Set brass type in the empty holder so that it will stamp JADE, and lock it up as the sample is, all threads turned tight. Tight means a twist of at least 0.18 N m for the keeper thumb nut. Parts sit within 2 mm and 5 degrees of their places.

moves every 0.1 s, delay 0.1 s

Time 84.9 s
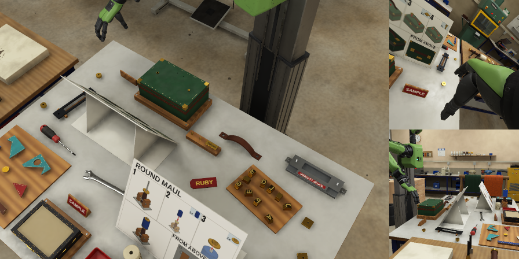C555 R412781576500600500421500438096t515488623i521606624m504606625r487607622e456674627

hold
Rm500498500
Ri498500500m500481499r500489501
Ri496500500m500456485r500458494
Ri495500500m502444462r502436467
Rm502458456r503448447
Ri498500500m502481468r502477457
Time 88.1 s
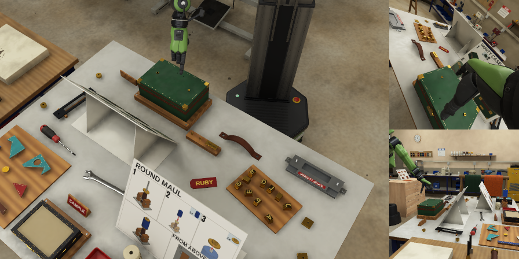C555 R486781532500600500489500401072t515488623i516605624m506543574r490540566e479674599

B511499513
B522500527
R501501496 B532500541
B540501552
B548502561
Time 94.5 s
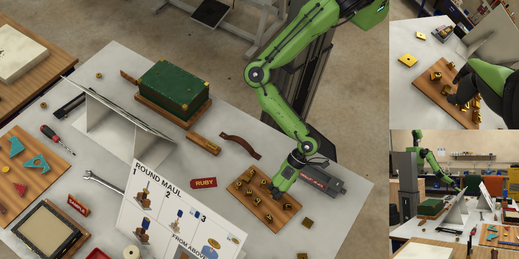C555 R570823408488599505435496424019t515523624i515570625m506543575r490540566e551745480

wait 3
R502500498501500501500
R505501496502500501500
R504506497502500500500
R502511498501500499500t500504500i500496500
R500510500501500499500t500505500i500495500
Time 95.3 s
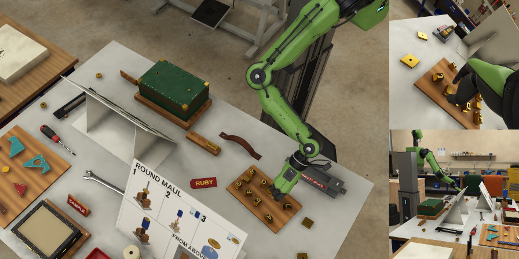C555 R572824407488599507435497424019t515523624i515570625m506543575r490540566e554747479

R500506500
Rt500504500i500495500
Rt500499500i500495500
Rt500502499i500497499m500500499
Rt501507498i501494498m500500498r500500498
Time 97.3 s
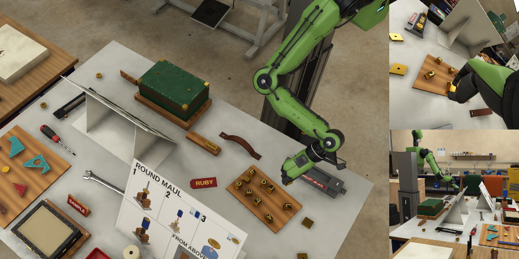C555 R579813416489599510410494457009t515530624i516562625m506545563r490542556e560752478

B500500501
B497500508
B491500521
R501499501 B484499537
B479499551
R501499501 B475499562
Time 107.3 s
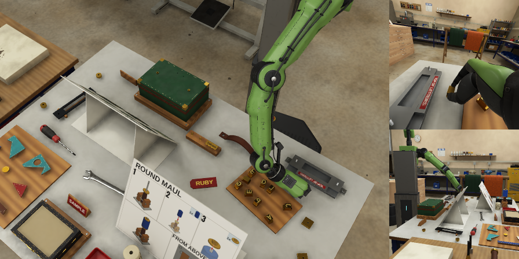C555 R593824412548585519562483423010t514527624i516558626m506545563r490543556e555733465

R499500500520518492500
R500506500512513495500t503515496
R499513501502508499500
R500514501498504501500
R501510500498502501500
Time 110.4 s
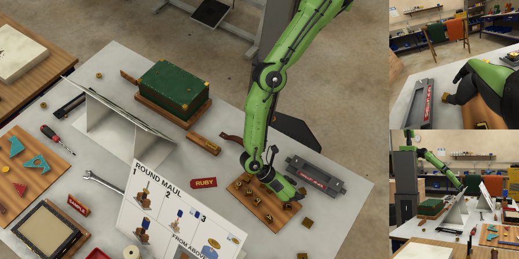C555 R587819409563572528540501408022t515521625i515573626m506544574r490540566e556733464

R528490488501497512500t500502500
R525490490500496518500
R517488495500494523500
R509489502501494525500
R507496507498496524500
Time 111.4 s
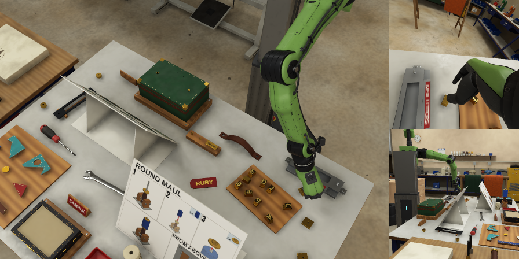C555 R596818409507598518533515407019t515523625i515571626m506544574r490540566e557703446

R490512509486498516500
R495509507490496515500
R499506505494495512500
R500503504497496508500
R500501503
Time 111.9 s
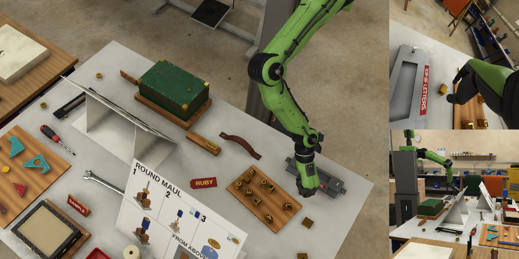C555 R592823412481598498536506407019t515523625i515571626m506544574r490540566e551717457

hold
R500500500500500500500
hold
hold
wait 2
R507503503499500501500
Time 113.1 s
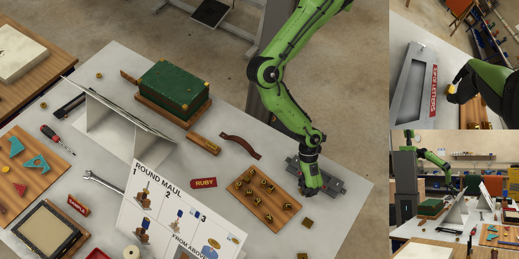C555 R595828414479598497537505407015t515526625i515568626m506544574r490540566e551725462

Rt500505500i501492500
Rt500501499i501496499
Rt500506498i501492497m500500499
Rt501508498i502491497m500500497r500500497
Rt501509498i501492498
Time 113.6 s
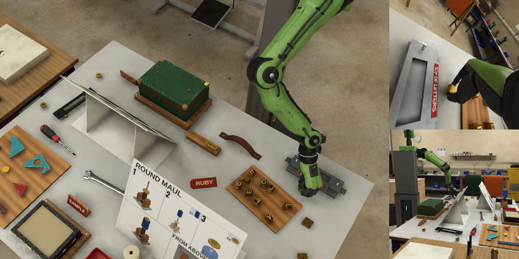C555 R595829413479598497537505407011t515527624i515563626m506544574r490540566e551727463

R500497501m500500497r500500497
R500492501m500500497r500500497
R500483500t500508498i501492497m500500497
R501476500499502500500t500509498i501490497m500500497r500501498
R506477502496510501500t501511498i502489497m500500497r500501498
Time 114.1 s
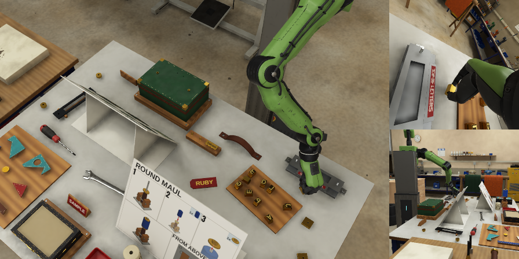C555 R595824413479598496537505407009t515529624i515561625m507544569r490540561e551722460

R510482503492519502500t501512497i502488497m500500497r500501497
R514484504491524502500
R517485505492526502500m500500497r500501498
R521485508494527501500
R524487512496528499500
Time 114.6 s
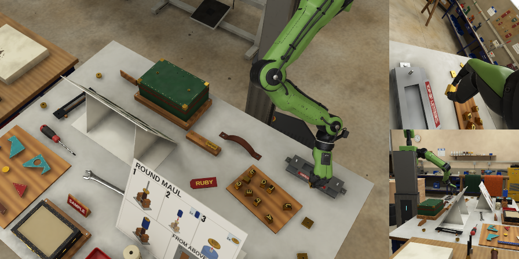C555 R602815415474596493499492400009t515529624i516561626m507544565r490542557e553727460

R527493513499528497500m500501498r500501498
R529500514501527497500
R526508512503525497500
R521513510504522498500
R514514508504516499500
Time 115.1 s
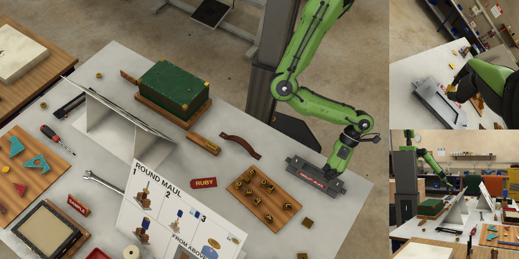C555 R617815422479597507449495414009t515529624i516561626m507545562r490543555e574751470

R510511506503510499500
hold
R501501501
hold
hold
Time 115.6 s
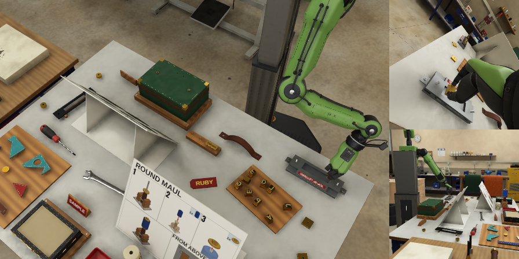C555 R620818424481597512441498419009t515529624i516561626m507545562r490543555e579755471

hold
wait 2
R504494491498501499500
R507489483496501499500
R506491487
R502497496
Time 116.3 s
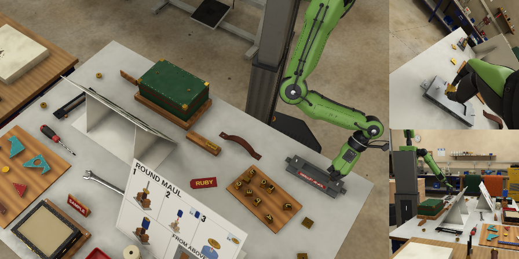C555 R621816420482598509441496420009t515529624i516561626m507545562r490543555e580754469

hold
hold
hold
R500499500
R500494500e499494500
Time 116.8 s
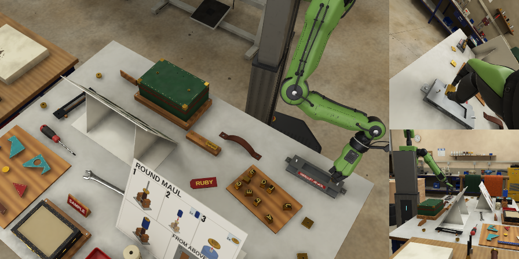C555 R622815419481598508441496420009t515529624i516561626m507545562r490543555e580753469

R500487500e500487500
R500481500e500481500
R500481500e500481500
R500486500e499486500
hold
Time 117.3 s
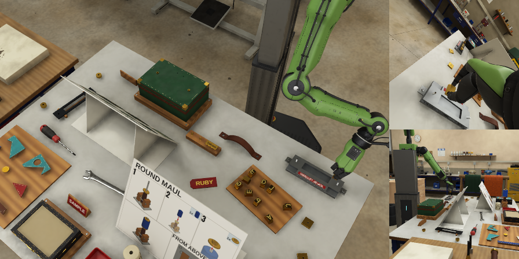C555 R622808419481598508441495420009t515529624i516561626m507545562r490543555e580747469

hold
hold
hold
R497510505501502499500
R493522510502504499500
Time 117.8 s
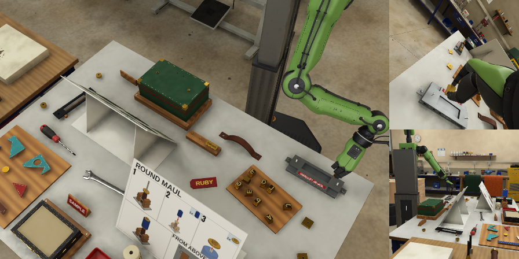C555 R622807419481598508441495420009t515529624i516561626m507545562r490543555e580745469

R491527512503505499500
R493524510502505498500
R496515507
hold
hold
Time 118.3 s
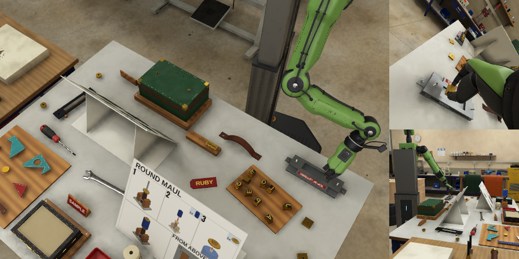C555 R618818424484598513435500424009t515529624i516561626m507545562r490543555e581748473

hold
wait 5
R500501499501498500500
R500503499501497500500
R499508499501498499500
R499513500
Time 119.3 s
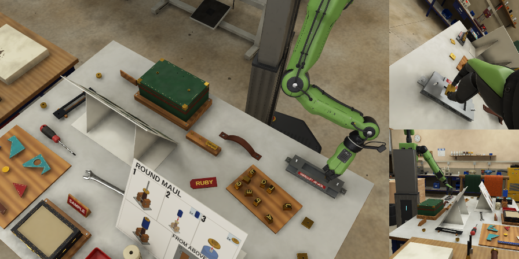C555 R618819424484598513437500423009t515529624i516561626m507545562r490543555e581748473

R500513500501500499500
R501511500501500499500t502512497
R502506499
R502503499
hold
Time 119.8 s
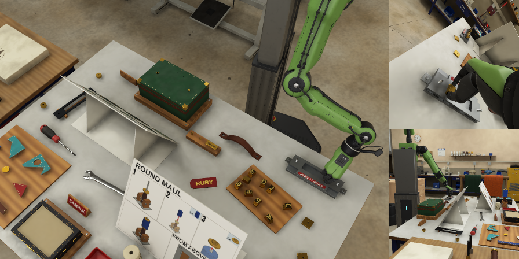C555 R618825424486598515437503422009t515529625i516561626m507545562r490543555e583749474

R501500500500500500500
hold
hold
hold
R500501500t501506499i501494498
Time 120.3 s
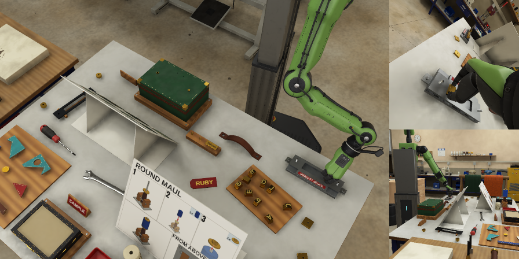C555 R619825423486598515437503422009t515529624i516561626m507545562r490543555e583749474

Rt500499500i500499500
Rt500499500i500502500
Rt500498500i499503500
Rt500497500i499505500
Rt500495500i499509500m500500502r500499503
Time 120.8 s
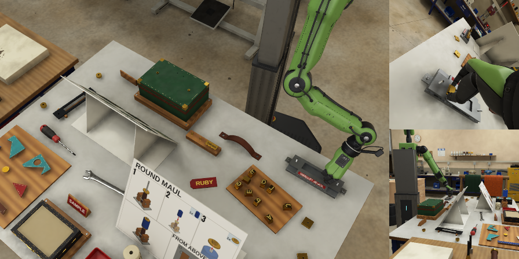C555 R619825423486598515437503422012t515526625i515562626m507545562r490543555e583749474

Ri500509500m500497504r500498506
Rt500500499i500508500m500499505r500497507
Rt500502500m500498508r500498506
Rm499500506r500500505
R500497500t500499500i500504500m499500506r500500503
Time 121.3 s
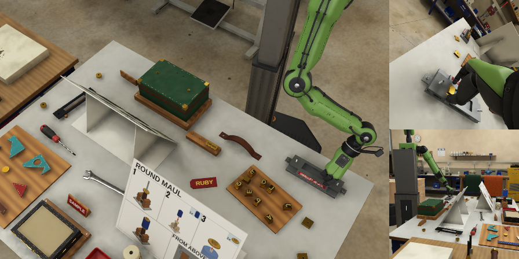C555 R619825423486598515437503422019t515523624i515571625m507543568r490540563e583749474

R500492500499500500500t500499500i500503500m500500502
R501485500498500501500i500499500m500501502r500500501
R501479501498499502500i500497500
R495476495498493503500i500497500
R485477483497481504500
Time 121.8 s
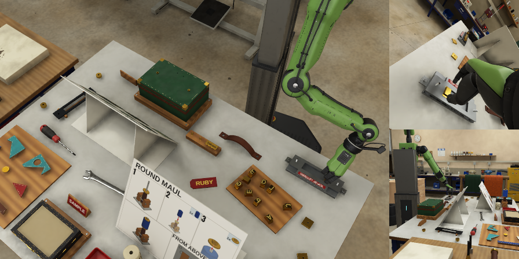C555 R619819423485598513437500422020t515523625i515572625m506544574r490540566e581748473

R478483476497473504500
R477490476498470504500
R476497478499469504500
R475503478500469503500
R473507478501470502500
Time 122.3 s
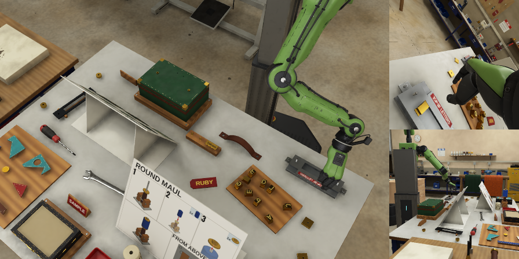C555 R606812411474597497485493401020t515523625i515571625m506544574r490540566e561731465

R471508479502471501500
R471506480504471502500
R472503482505470502500
R472501483506470503500
R472499484506471504500
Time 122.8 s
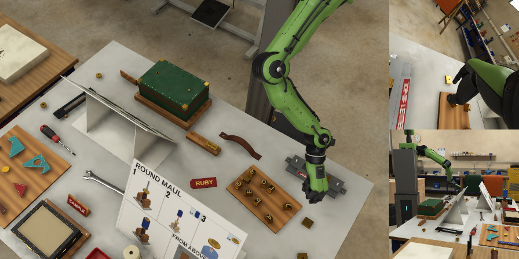C555 R592815401474596489534499406020t515523625i515571625m506544574r490540566e554715458

R471499486506472503500
R468499489506474502500
R466499494505475501500
R466498498504476499500
R466497503503477497500
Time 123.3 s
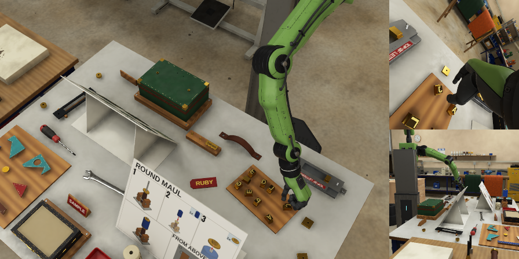C555 R575815394475596487576511435020t515523625i515571625m506544574r490540566e553705453

R466495508502477496500
R464496513499477495500
R460501518494478495500
R461508522490481497500
R468516524488486499500
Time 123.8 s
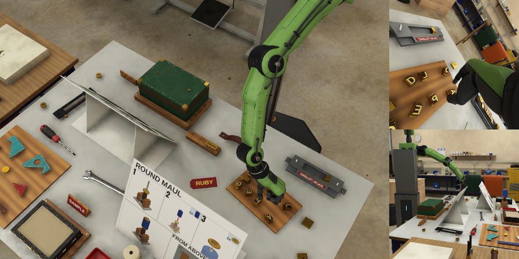C555 R556813399489597477596505473020t515523625i515571625m506544574r490540566e550711459

R477518521489491501500
R487516517492495501500
R494510510495497501500
R498505505
hold
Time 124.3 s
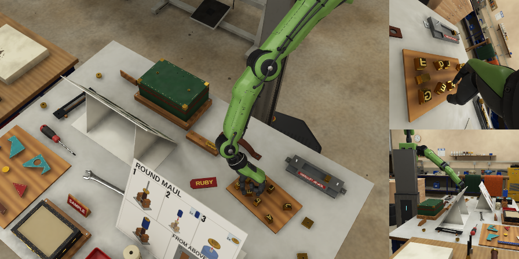C555 R545821408494591460599502488020t515523625i515571625m506544574r490540566e551724468

R500500500
hold
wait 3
R499502508501499499500
R498505514
R499509512499500500500
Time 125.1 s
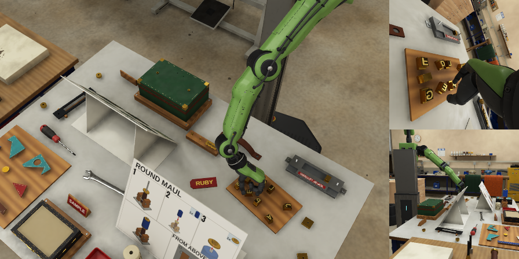C555 R545821409494592460599502489020t515523625i515571625m506544574r490540566e551724469

R500511505498502502500t501505500i500497500
R501510501498503502500i500496500
R501507500498502501500t500505500i500496500
Rt500505500i500496500
Rt500505500i500496500
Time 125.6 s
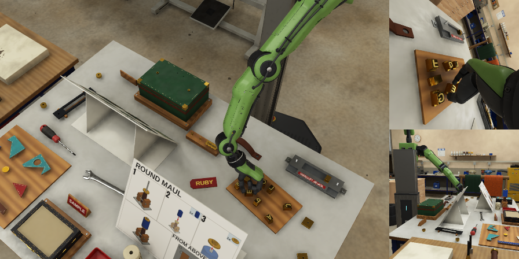C555 R545826412492591458599503487013t515528625i515568625m506544574r490540566e552728471

Rt500505500i500496500
Rt500500499i500495500
R500499500t500503499i500497499
R500496500501499500500t501508498i501493498m500500498r500500498
R500491500502498499500t501513497i501490497m500500497r500500497
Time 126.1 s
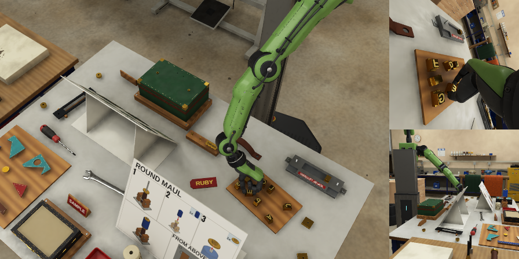C555 R545826412492590458599503486009t515530624i515564626m506544574r490540566e552728471

R499482499504496497500m500500497
R501474496507496496500t500512497i501489497m500500497r500500497
R511470483512501500500m500500497r500500497
R524469470515508504500m500500497
R534478467513513508500m500500497r500500497
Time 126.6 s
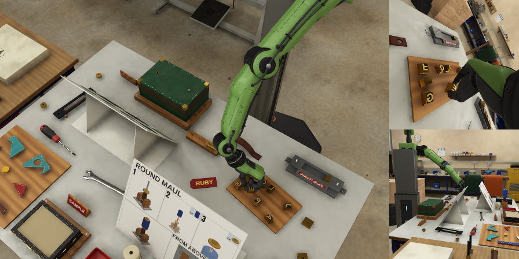C555 R548815407494596471599502488007t515532624i515564625m506544569r490540561e548712462

R538488472509517510500
R537496480503519510500m500500497r500501497
R533501485498519509500
R530503490494520508500m500500497r500501498
R529503493491520506500
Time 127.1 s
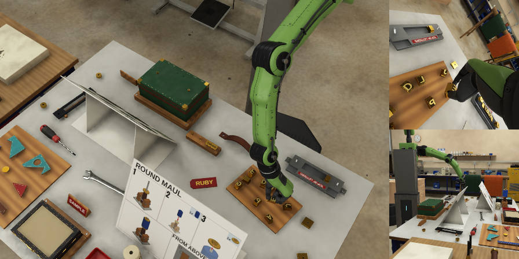C555 R565811396472595485589520458007t515532624i515564625m506544565r490541558e553699450

R528502497490520504500
R529501502489521502500m500501499r500501499
R529500507489523500500
R528500512489524498500
R527500515490526497500
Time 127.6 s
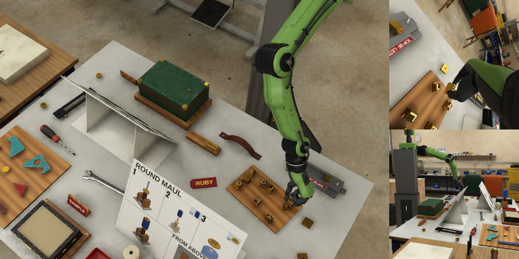C555 R579812396461591483567514427007t515532624i515564625m506545563r490542556e554702451

R527500517491528496500
R528500518492530497500
R528498519494530498500
R528496521496530500500
R527495522498531500500
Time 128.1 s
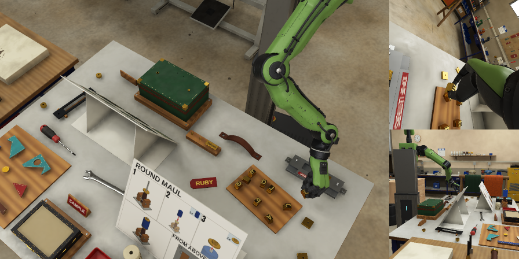C555 R594812405459591490521499402008t515532624i515564625m506545563r490542556e556722461

R526496523500531500500
R525497524502531501500
R523502523502531501500
R521507521502530500500
R517512519502528500500
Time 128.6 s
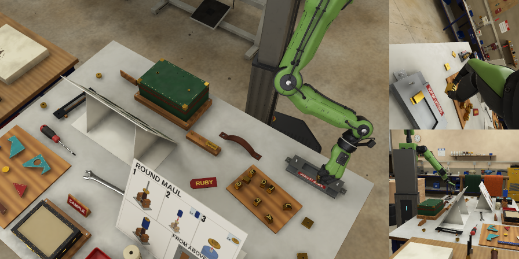C555 R609811419461591516459499409008t515532624i515564625m506545563r490542556e578745469

R514515517502524501500
R510513513501517501500
R506509509500511500500
R503505504500506500500
hold
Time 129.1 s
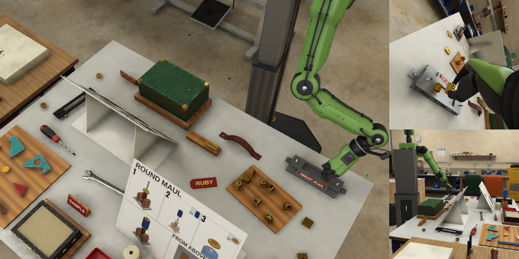C555 R615817426468590530432500427008t515532624i515564625m506545563r490542556e590750471

hold
hold
hold
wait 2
R500502501500497499500
R500505502501495498500
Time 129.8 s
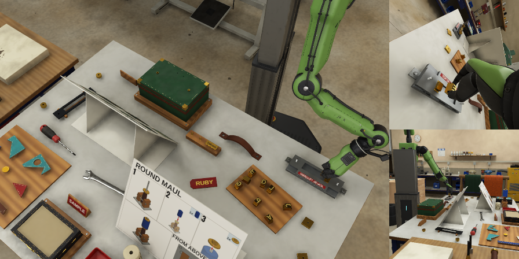C555 R616818427468590530431500428008t515532624i515564625m506545563r490542556e591750471

R499510502501497498500
R500513501501499498500
R500514500501500498500
R501511499
R502507499500500499500
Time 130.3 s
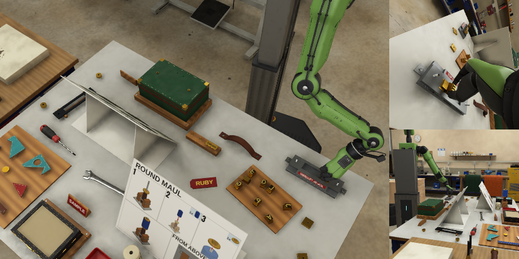C555 R615824427470590531434504425008t515532624i515564625m506545563r490542556e590751473

R502503498500500499500
R501500499
hold
hold
hold
